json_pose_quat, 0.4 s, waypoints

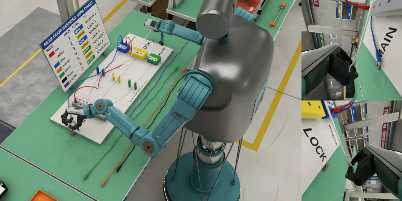R 572 -404 76, 24 -59 -78, 97 6 25, 0, tips 18 36 106, 19 56 108, 6 45 63. L 574 402 76, 23 64 -73, -97 6 -25, 0, tips 18 -36 106, 19 -56 107, 7 -45 63. Base. Camera -252 1070 1443, 32 -56 -77, -87 -49 -1
{"right": {"position": [0.572, -0.404, 0.076], "rotation": [0.310, 0.674, 0.658, -0.128], "gripper": 0.000, "thumb": [0.018, 0.036, 0.106], "index": [0.019, 0.056, 0.108], "middle": [0.006, 0.045, 0.063]}, "left": {"position": [0.574, 0.402, 0.076], "rotation": [0.334, -0.668, 0.647, 0.153], "gripper": 0.000, "thumb": [0.018, -0.036, 0.106], "index": [0.019, -0.056, 0.107], "middle": [0.007, -0.045, 0.063]}, "base": [0.000, 0.000, 0.000]}

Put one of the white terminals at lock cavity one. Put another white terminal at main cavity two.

{"right": {"position": [0.578, -0.397, 0.049], "rotation": [0.293, 0.684, 0.660, -0.107], "thumb": [0.019, 0.046, 0.100], "index": [0.021, 0.046, 0.102]}, "left": {"position": [0.580, 0.396, 0.050], "rotation": [0.329, -0.677, 0.642, 0.144], "thumb": [0.019, -0.046, 0.101], "index": [0.021, -0.047, 0.102]}}
